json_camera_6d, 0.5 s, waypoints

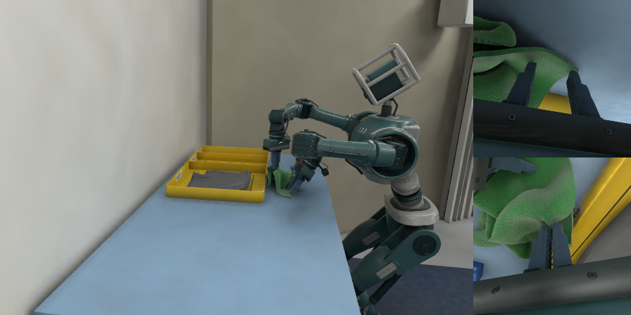R 165 36 1603, -2 97 25, -81 13 -57, 4. L 225 131 1549, -53 82 22, 1 27 -96, 41. Base. Camera 555, 2 -96 -26
{"right": {"position": [0.165, 0.036, 1.603], "rotation": [0.584, 0.216, -0.782, -0.811, 0.130, -0.570], "gripper": 0.004}, "left": {"position": [0.225, 0.131, 1.549], "rotation": [0.846, 0.511, 0.152, 0.011, 0.268, -0.963], "gripper": 0.041}, "base": [0.000, 0.000, 0.000]}

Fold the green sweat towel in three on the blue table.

{"right": {"position": [0.165, 0.037, 1.603], "rotation": [0.584, 0.225, -0.780, -0.811, 0.131, -0.570], "gripper": 0.000}, "left": {"position": [0.226, 0.134, 1.551], "rotation": [0.846, 0.511, 0.153, 0.010, 0.272, -0.962], "gripper": 0.041}, "base": [0.000, 0.000, 0.000]}
